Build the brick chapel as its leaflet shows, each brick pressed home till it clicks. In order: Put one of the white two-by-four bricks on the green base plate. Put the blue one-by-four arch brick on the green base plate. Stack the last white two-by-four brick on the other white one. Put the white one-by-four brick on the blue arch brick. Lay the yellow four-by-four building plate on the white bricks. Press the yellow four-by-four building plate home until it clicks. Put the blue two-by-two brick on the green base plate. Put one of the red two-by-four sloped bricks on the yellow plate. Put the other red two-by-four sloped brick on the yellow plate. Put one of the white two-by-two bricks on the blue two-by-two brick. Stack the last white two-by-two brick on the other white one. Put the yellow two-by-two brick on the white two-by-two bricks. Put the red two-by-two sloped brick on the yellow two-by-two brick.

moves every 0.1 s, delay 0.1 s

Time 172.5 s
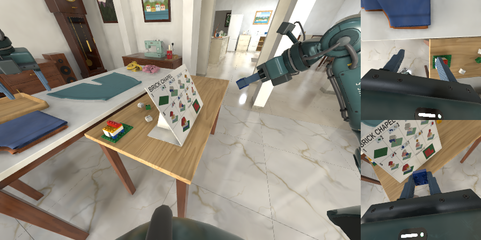C538 R554539354454564561580500560030e616561288 L371542343484598511558500582077e383515267 E493537

L487488492496485495500
L492492495497489496500
L496495497498492497500
L498499498499496498500
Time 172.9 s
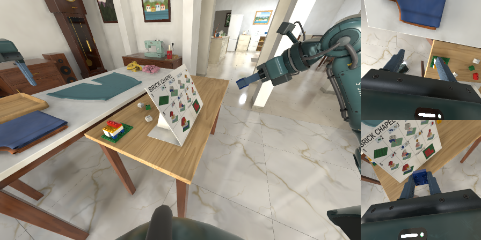C538 R554539354454564561580500560030e616561288 L367538340490599504542500591077e387513271 E493537

L500500500
hold
hold
hold
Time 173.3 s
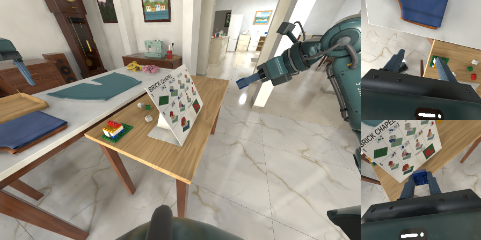C538 R554539354454564561580500560030e616561288 L367538340491599504541500591077e387513271 E493537

B500502496
B501506488
B502510480
B503514472
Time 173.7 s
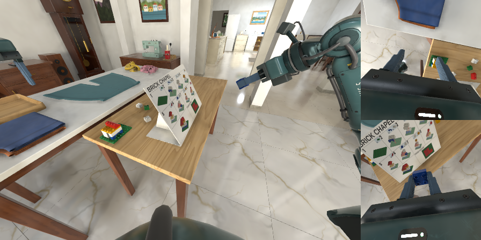C538 R554539354454564561580500560030e616561288 L367538340491599504541500591077e387513271 E493537

B504518465
B505522458
B506525451
B507528445
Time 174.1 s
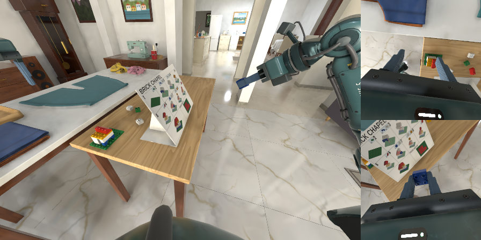C538 R554539354454564561580500560030e616561288 L367538340491599504541500591077e387513271 E493537

B507530440
B508532436
B509534432
B509535431
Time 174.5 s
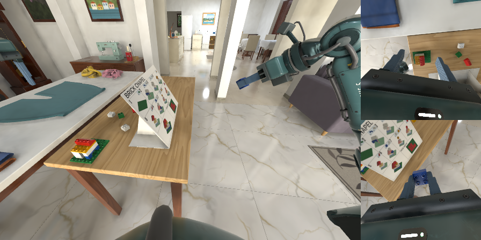C538 R554539354454564561580500560030e616561288 L367538340491599504541500591077e387513271 E493537

B509536428
B510537426
B510536427
B509536428
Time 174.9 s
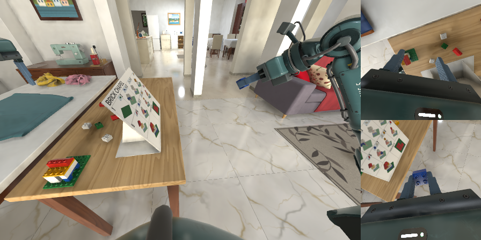C538 R554539354454564561580500560030e616561288 L367539340491599504541500591077e387513271 E493537

B509535429
B509534432
B508532436
L500500500 B507530440
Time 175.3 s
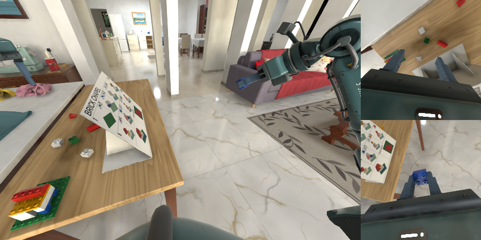C538 R554539354454564561580500560030e616561287 L367539340491599504541500591077e387513271 E493537

B506527446
B506524452
B505521458
L500500500 B504518465
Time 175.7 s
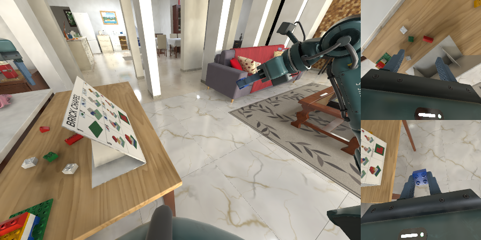C538 R554539354454564561580500560030e616561287 L367539340491599504541500591077e387513271 E493537

B503514473
B502510481
B501506488
hold
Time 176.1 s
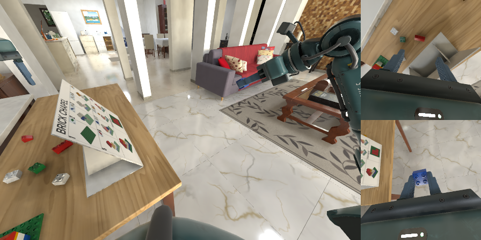C538 R554539354454564561580500560030e616561288 L367539340491599504541500591077e387513271 E493537

hold
B500500500
E511500
E535500
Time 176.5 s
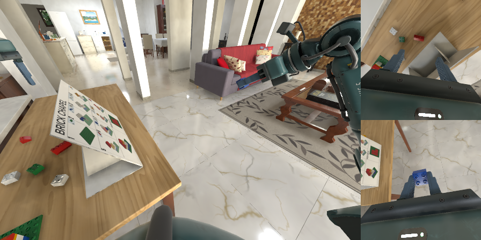C538 R555539353454564561580500560030e616561287 L368539342491599504542500591077e387513272 E493537

E568500
E599500
E624500
E637500
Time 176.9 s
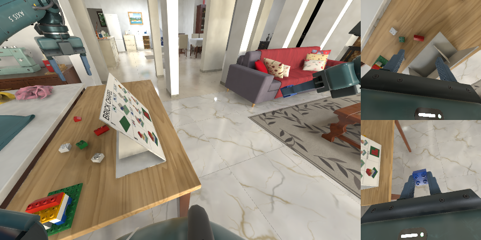C538 R597539325480564574597500526030e629561240 L418539382493599507572500569077e411513310 E515537

E637500
E623500
E598500
E564500
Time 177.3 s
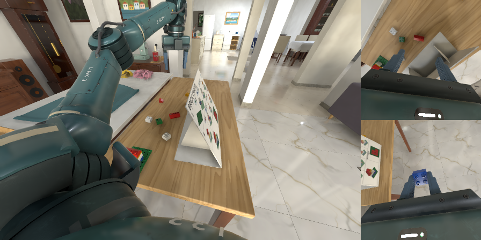C538 R634539259522564573596500471030e616561170 L512539402498599510598500520077e468513345 E547537

hold
hold
hold
hold
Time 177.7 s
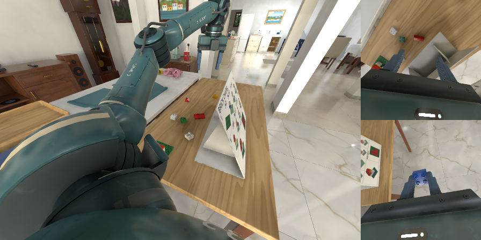C538 R636539244530564570592500461030e609561157 L532539400499599510600500509077e481513348 E553537

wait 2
L497506503500500500508
L494514507500501500500
L490525512
L488534514499501500500
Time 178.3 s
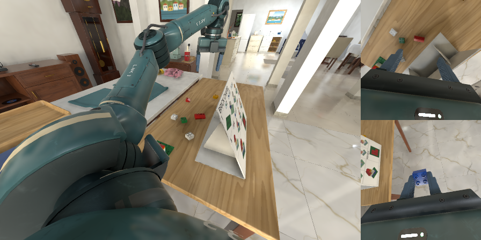C538 R636539244530564570592500461030e609561157 L530543402499599510600500508085e479516349 E553537

L487540513
L488544511500500499500
L488546509500499499500
L489546507500498499500
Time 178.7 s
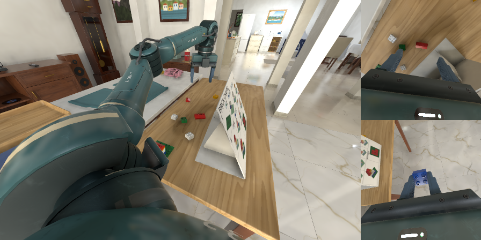C538 R636539244530564570592500461030e609561157 L524561408500600510600500508085e471525353 E553537

L491546505500497499500
L493547503
L498546498500498500500
L504543493
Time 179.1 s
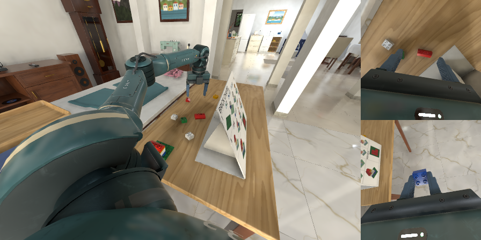C538 R636539244530564570592500460030e609561157 L521582410500600510599499511085e466534354 E553537

L512534488
L517524484e506503501
L516517485501500501500
L512512489
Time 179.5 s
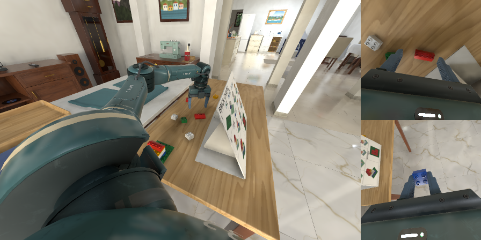C538 R636539244530564570592500460030e609561157 L527596404499599510599499512085e467536354 E553537

L506508494
L502502498
hold
hold
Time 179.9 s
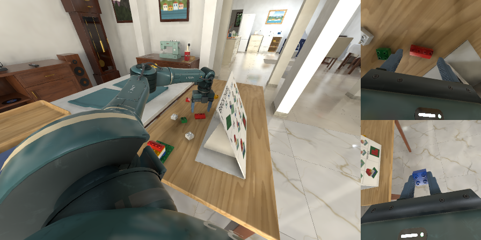C538 R636539244530564570592500460030e609561157 L529598402499599511599500512085e468537354 E553537

hold
hold
L500509500
L501519500
L501523500
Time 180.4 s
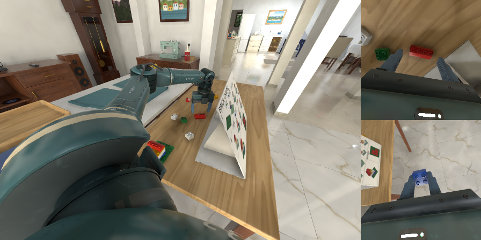C538 R636539244530564570592500460030e609561158 L529602402499599511599500512085e469538355 E553537

L500520500
L500513500
hold
hold
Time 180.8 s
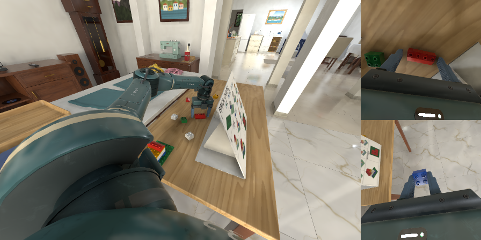C538 R636539244530564570592500460030e609561157 L530608402499599511599500512085e469540355 E553537

L500499500500500500465
hold
L500500500
hold
hold
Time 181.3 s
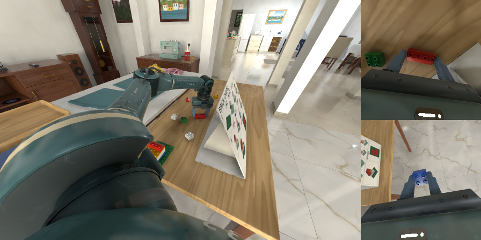C538 R636539244530564570592500460030e609561157 L530608402499599511599500512063e469540355 E553537

hold
hold
hold
L500492500
L499483501
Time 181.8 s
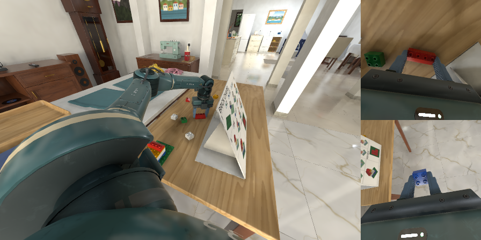C538 R636539244530564570592500460030e609561157 L530607402499599511599500512062e469540355 E553537

L496480501
L491482501
L480480502499500500500
L470474504499499499500
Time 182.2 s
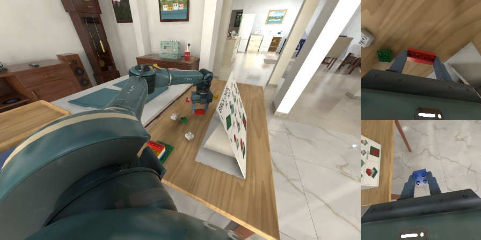C538 R636539244530564570592500461030e609561157 L525598402499599510599500512062e464537354 E553537

L469468504499499499500
L474461503499498499500
L489455501499498500500
L504451500499498501500
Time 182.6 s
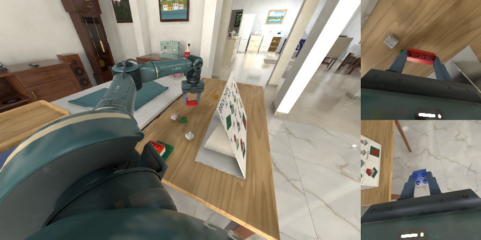C538 R636539244530564570592500460030e609561157 L514581403500600509599498515062e455534353 E553537

L518451499499498501500e524478500
L525452499500497501500
L526453499
L525453498
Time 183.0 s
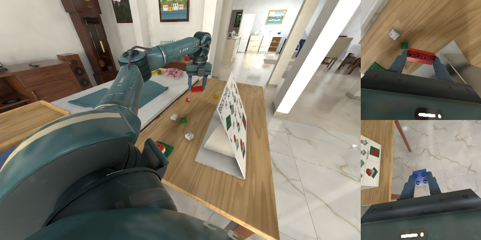C538 R636539244530564570592500460030e609561157 L523560403499600508598499518062e468524352 E553537

L520453498501501500500
L514456499501503501500
L507466499501504501500
L502478499502504500500
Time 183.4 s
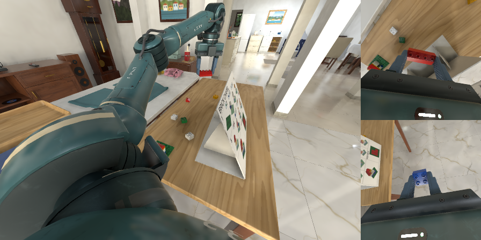C538 R636539244530564570592500460030e609561157 L530541402499600509599500515062e481515349 E553537

L500489500
hold
hold
hold
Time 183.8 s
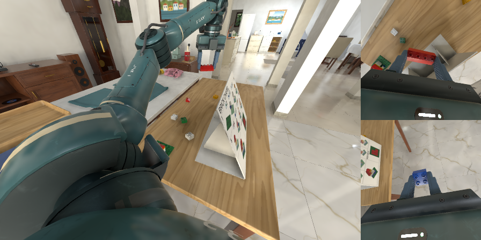C538 R636539244530564570592500460030e609561157 L530538402499599510599500513062e481514348 E553537

hold
B498500505
B496500514
B493500524
L499500501 B489500533
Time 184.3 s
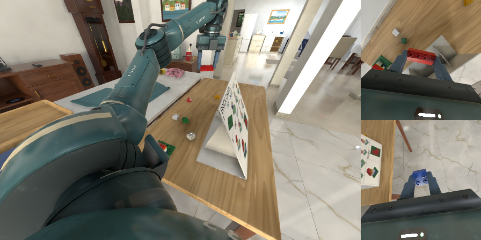C538 R636539244530564570592500461030e609561158 L530538402499599510599500513062e480514348 E553537

B486500542
B484500550
B482500557
B479500564
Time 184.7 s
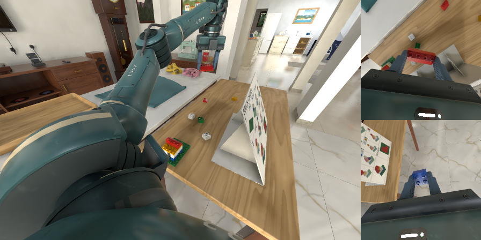C538 R636539244530565570592500461030e609561159 L529538402499599510599500513062e477514347 E553537

B478500569
B477500573
B476499576
B475499579
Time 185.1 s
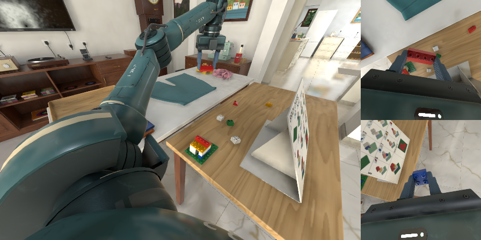C538 R636540244530565570592500460030e610561160 L529538402499599510599500513062e476514347 E553537

B475499579
B475500578
B476500576
B476499573
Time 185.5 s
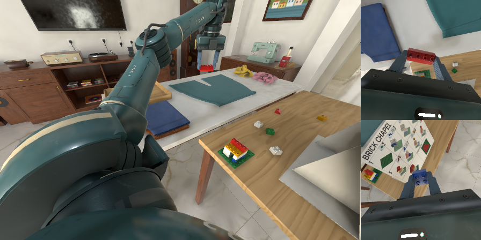C538 R636539244530565570592500460030e610561160 L529538402499599510599499513062e476514347 E553537

B478499568
L501499499500501501500 B480500564
L500500500 B482500558
B484500550
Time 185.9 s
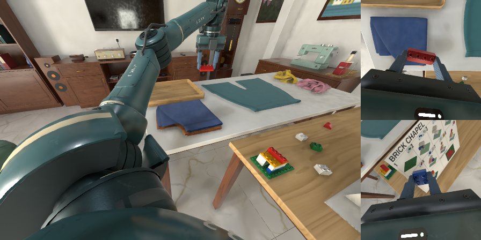C538 R636539244530564570592500460030e610561159 L530538402499599510599500512062e478514347 E553537

B487500541
B490500533
B493500523
B496500513
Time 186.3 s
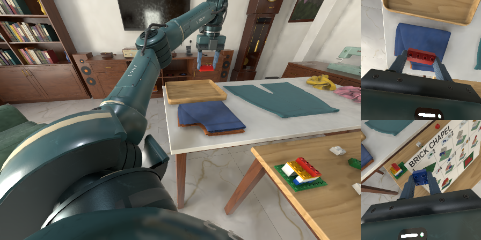C538 R636539244530564570592500460030e609561158 L529538402499599510599500512062e481514348 E553537

hold
hold
hold
hold
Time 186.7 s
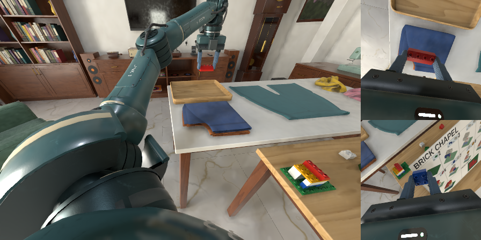C538 R636539244530564570592500460030e609561157 L529538402499599510599500512062e482514348 E553537

hold
E489500
E464500
E431500
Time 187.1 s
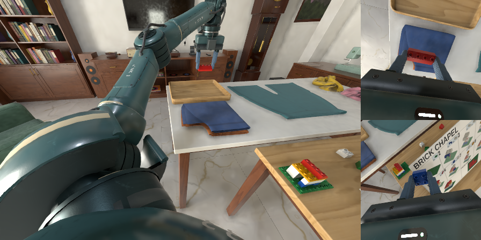C538 R635539250527564572594500465030e612561163 L521538403498599510599500517062e476514347 E550537

E399500
E375500
E364500
E369500
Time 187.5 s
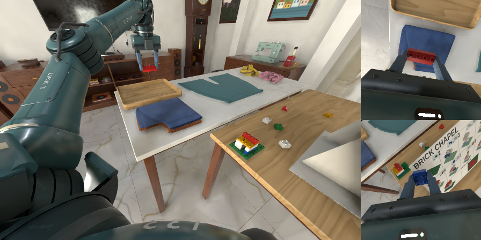C538 R609539312490564576599500514030e630561224 L435538392494599508579500562062e423514321 E522537

E387500
E417500
hold
hold
